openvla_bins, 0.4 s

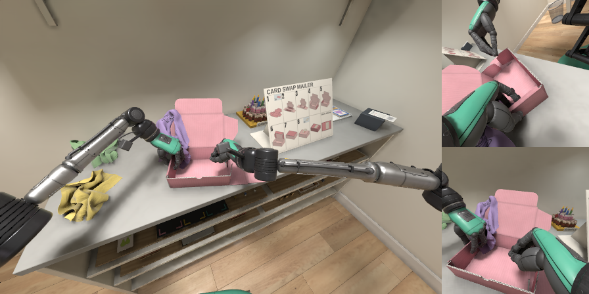R -23 44 518, -58 49 65, 0 -80 60, 0, tips 15 49 122, 22 52 126, 5 48 124, -13 51 122, -28 53 110. L -189 70 585, -9 74 66, -100 -7 -5, 5, tips 17 -36 123, 27 -57 125, 1 -56 123, -10 -43 56, -22 -42 51. Base. Head -6 33. Camera 488, 1 -75 -66

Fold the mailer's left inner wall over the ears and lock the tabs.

96 135 111 164 160 90 0 126 119 135 129 134 131 128 131 129 128 128 128 128 128 128 128 128 128 128 128 128 0 128 128 128 128 128 128 128 128 128 128 128 128 128 128 128 128 128 128 128 128
